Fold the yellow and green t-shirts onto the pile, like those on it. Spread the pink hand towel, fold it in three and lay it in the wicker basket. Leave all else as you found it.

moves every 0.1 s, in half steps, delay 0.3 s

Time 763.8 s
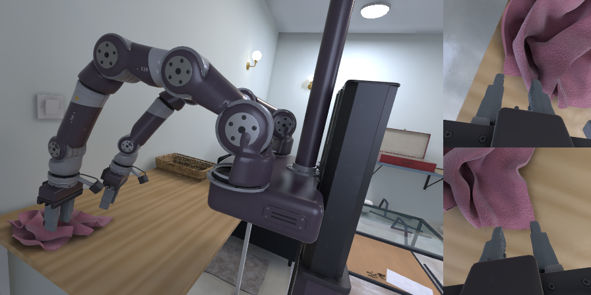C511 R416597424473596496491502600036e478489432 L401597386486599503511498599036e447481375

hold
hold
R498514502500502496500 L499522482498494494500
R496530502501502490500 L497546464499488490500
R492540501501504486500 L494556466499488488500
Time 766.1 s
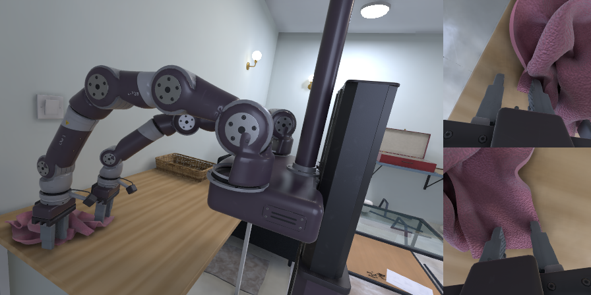C511 R413611423490599498496501600036e476514432 L399611385496600501502499600036e442497376

R504500502 L504486498
R506504502 L506474496
R506506502 L509464487
R506504502 L514464479
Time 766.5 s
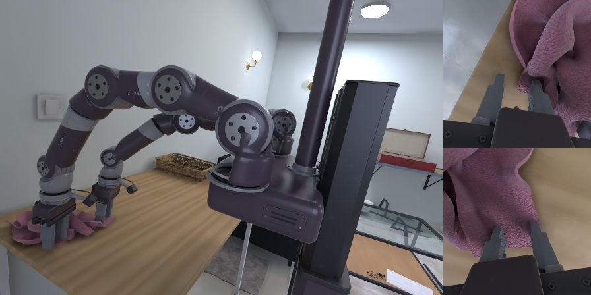C511 R414611423490599498496501600036e476514432 L399611385497600501502499600036e442496376

L511476483
hold
R504500500
hold
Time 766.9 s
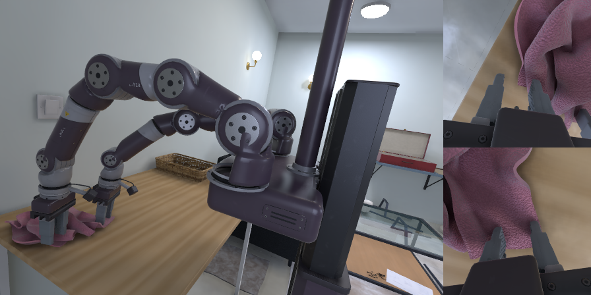C511 R414612424490599498496501600036e476514432 L401604382496600501502499600036e443489374

R504500500500500500495
L502496500
R504500500500500500495
R504500502500500500495
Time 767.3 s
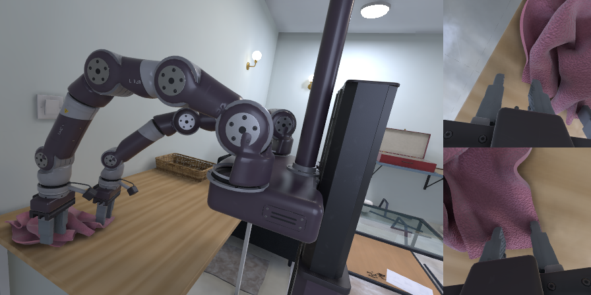C511 R414612424490599498496501600036e477514432 L401604382496600501502499600036e443489374

R504500502500500500495
R504500500500500500495
R504500500500500502495
R502500500500500502495
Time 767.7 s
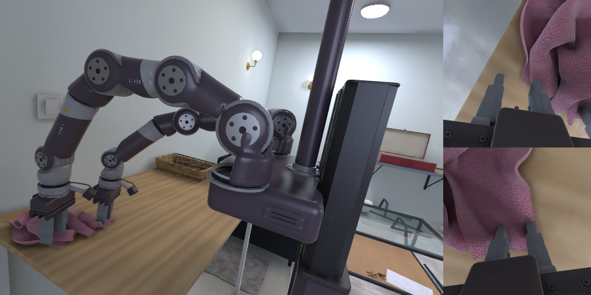C511 R414612424490599499496501600025e476514432 L401604382496600501502499600036e443489374

hold
R504500500498500500495
hold
R504500502500502500497
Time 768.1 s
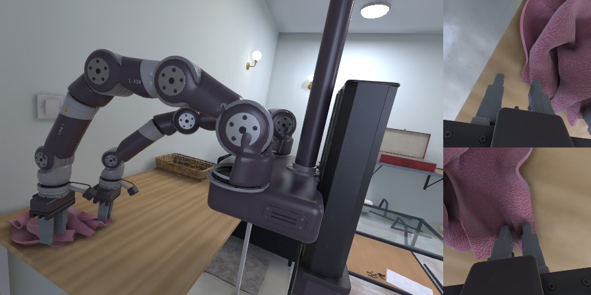C511 R414612424489599499496501600017e476514432 L401604382496600501502499600036e443489374

hold
R504500500500500500497
hold
hold
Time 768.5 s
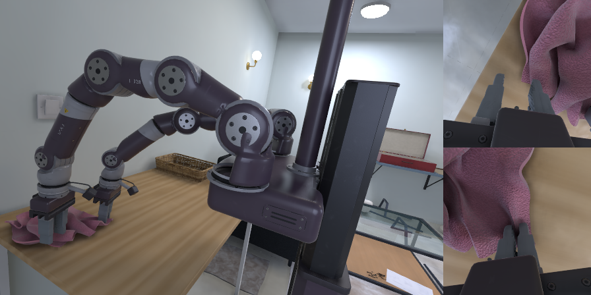C511 R414612424489599498497501600008e476514432 L401604382497600501502499600036e443489374

hold
hold
R513478513500506504500 L510478503500504502500
R524458528498512506500 L518460505500508504500
R531452538498512506500 L525454510500512506500
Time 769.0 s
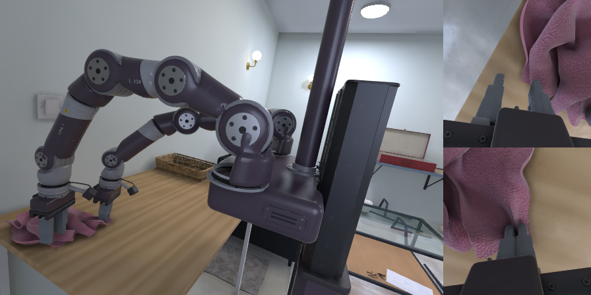C511 R414612424489599498497501600005e476514432 L401604382496600501502499600036e443489374

R535466543500512502500 L527462512500516504500
R535476543500512500500 L517476509500512502500
R533478542500512498500 L508490505
R531478542500512498500
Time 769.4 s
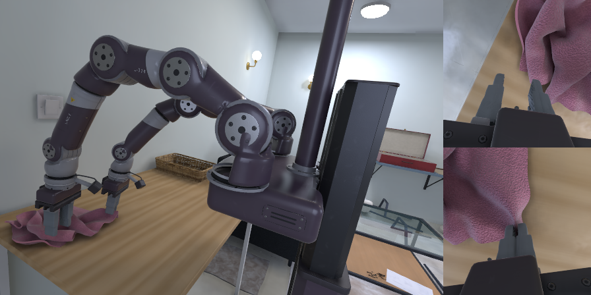C511 R420604430485599498505503600005e477497435 L405596384493600501510500599036e447480375

R531476544500514500500
R535478545500514500500
R535478545500512498500
R535484547500512498500
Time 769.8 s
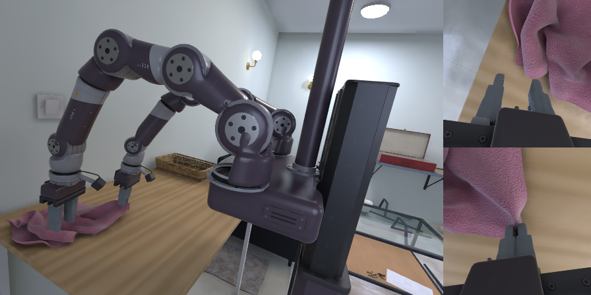C511 R426600439485599499513503599005e478488440 L405595384493600501512500599036e447479375

R535488549500512500500
R536492551502512500500
R538494551502510500500
R536492551500510500500
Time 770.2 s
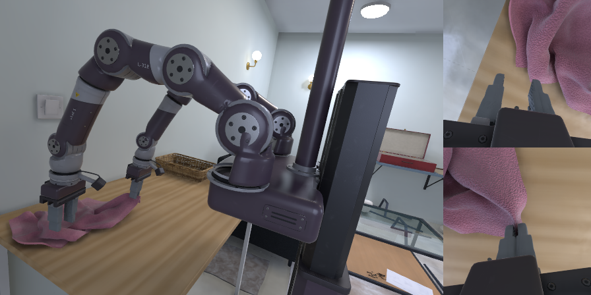C511 R433597449486599500522503598005e480482446 L405595384493600501512500599036e447479375

R536492551500512498500
R536492553502512498500
R535494549502512500500
R524496530
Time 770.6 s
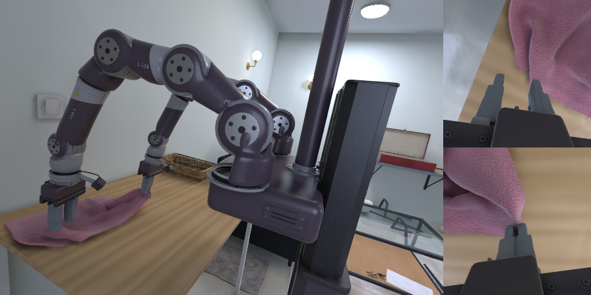C511 R440596459486599501529503596005e483478453 L405595384493600501512500599036e447479375

hold
hold
R500498500
hold
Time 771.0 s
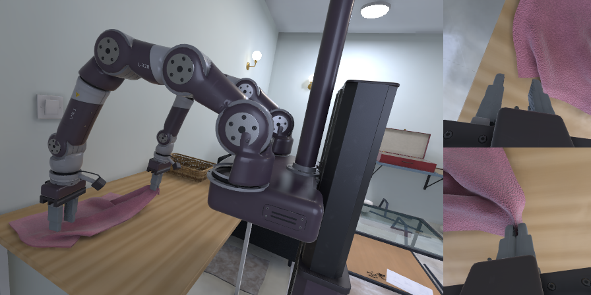C511 R444595466486599503534502594005e484476457 L406595384493600501512500599036e447479375

hold
hold
R511498513500502500500 L511512513500516498500
R518498525500504500500 L518528525498532498500
R522498532500504500500 L520534532496538498500
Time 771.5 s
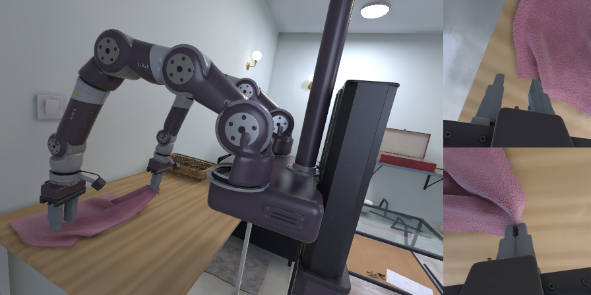C511 R444595466486599503534502594005e484476457 L405595384493600501512500599036e447479375

R522498532502504500500 L518532531496536496500
R524498532502504498500 L511518521498522498500
R522498532502506498500 L506506506500508500500
R522498530
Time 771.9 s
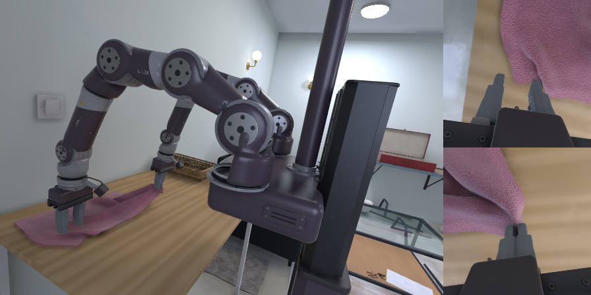C511 R448595471486599503536502593005e486475461 L409602390496600501536501593036e447484379

R520498528500504500500
R513498519
hold
hold
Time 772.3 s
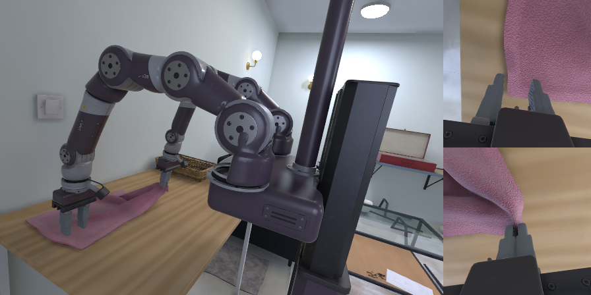C511 R452595477487599504538501592005e487474465 L409603391496600501539501592036e447485380

R502498498
hold
hold
hold
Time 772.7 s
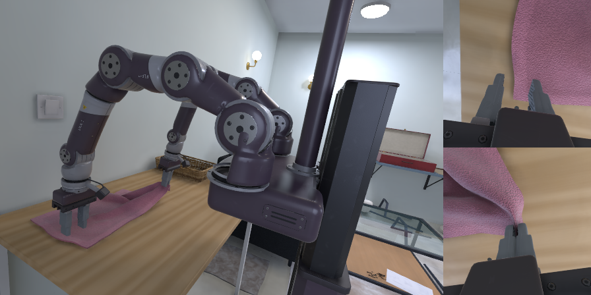C511 R452595478487599504539501592005e488474466 L409603391496600501539501592036e447485380

R502498498
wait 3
L527508510500496500500
L551518520502494500500
L553526520502492500500
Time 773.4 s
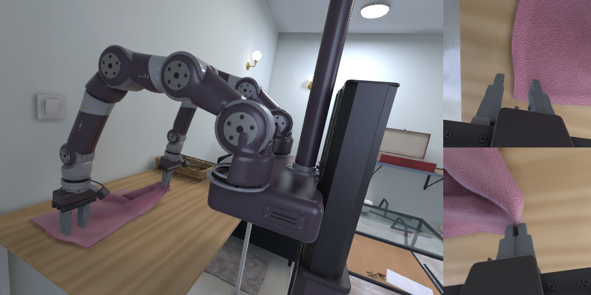C511 R453595478487599504539501592005e488474466 L409603391496600501539501592036e447485380

L537530513
L522530506
R500500500 L510524503
L504516500
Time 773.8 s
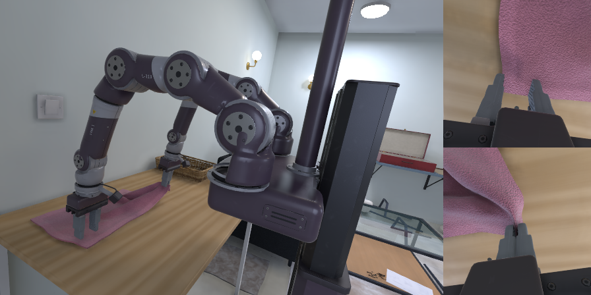C511 R453595478487599504539501592005e488474466 L418608395496600501535500594036e448487384

L502510500500498500500
L502504500
L502500500500500500500
hold
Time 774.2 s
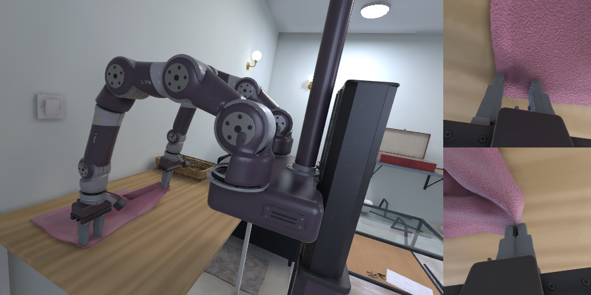C511 R452595478487599504539501592005e487474466 L419612395496600501534500594036e448490385

hold
L502500500500500500495
hold
hold
L502500498500500500495
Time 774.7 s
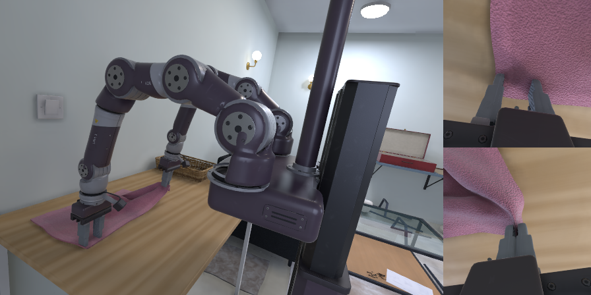C511 R452595478487599504539501592005e487474466 L419612395497600501534500594036e448491385

hold
L502500498500500500495
hold
L502500500500500500495
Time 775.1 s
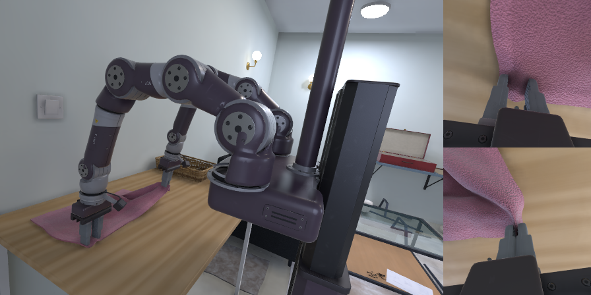C511 R452595478487599504539501592005e487474466 L419612395497600501534500594026e448491385

hold
L502500498500500500495
hold
L500500498500500500497
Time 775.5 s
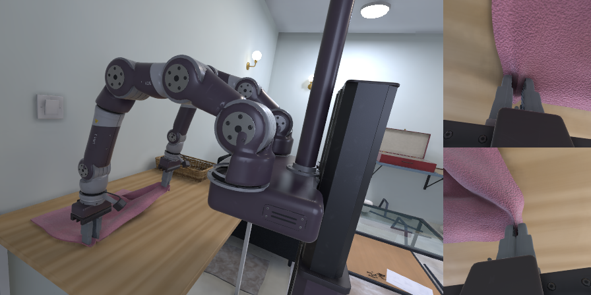C511 R452595478487599504539501592005e487474466 L419612395497600501534500594016e448491385

hold
L502500500500500500497
hold
hold
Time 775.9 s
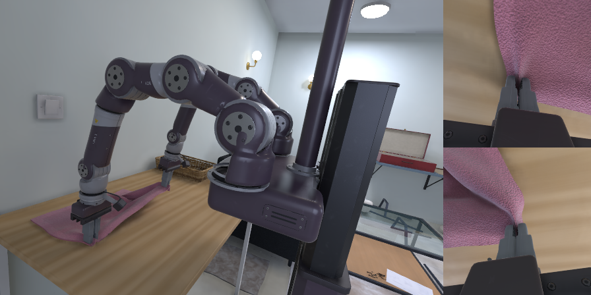C511 R452595478487599504539501592005e487474466 L419612395497600501534500594007e448491385

hold
hold
L502500498500500502504
R502494500 L500488500
R504486502502502502500 L498466502500502502500
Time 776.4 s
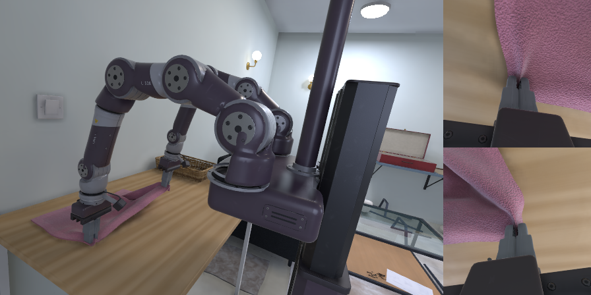C511 R452595478487599504539501592005e487474466 L419612395497600501534500594005e448491385

R504478504 L498448504502504502500
R506476504 L498442504502506504500
R506478504500500502500 L498442504
R504480504 L498444506500504502500
